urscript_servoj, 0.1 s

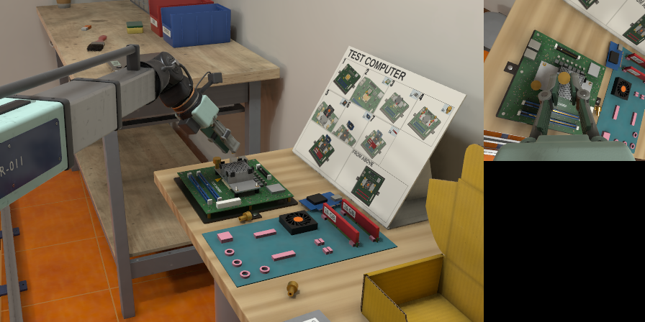R joints -54 84 152 152 -36 -65 35, 639 605 104, 63 -3 -78, 37 -87 33, 17. Torso joints 695. Base. Camera 205 -542 628, 34 84 -42, 93 -38 -1
servoj([-0.9411, 1.4624, 0.152, 0.152, -0.6203, -1.1328, 0.6085])
rq_move(211)
set_torso([0.695])
set_base([0.000, 0.000, 0.0000])

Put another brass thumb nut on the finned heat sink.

servoj([-0.9319, 1.4538, 0.169, 0.169, -0.5604, -1.1133, 0.9980])
rq_move(255)
set_base([0.000, 0.000, -0.0002])
